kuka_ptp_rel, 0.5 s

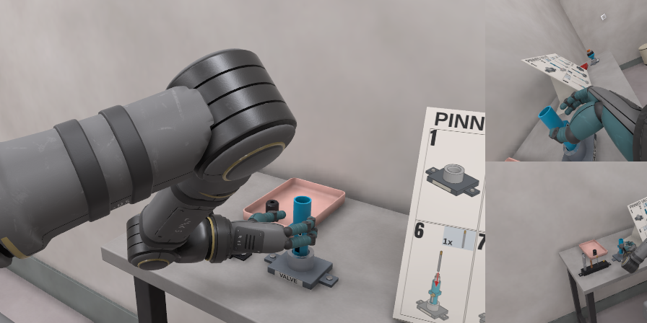R joints 32 73 46 115 23 -98 45, 563 -17 902, 98 2 -18, 2 -100 -3, 36, tips 14 15 105, 21 63 106, 6 63 106. Torso joints 577. Base. Camera -23 -360 1284, 74 55 -39, 59 -80 -1

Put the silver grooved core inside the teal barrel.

PTP_REL {A1 0.85, A2 -9.55, A3 0.59, A4 7.97, A5 0.08, A6 9.98, A7 -13.36}
GRIP(36.2)
SET_index({index_x -1.0, index_y -0.3, index_z 0.0})
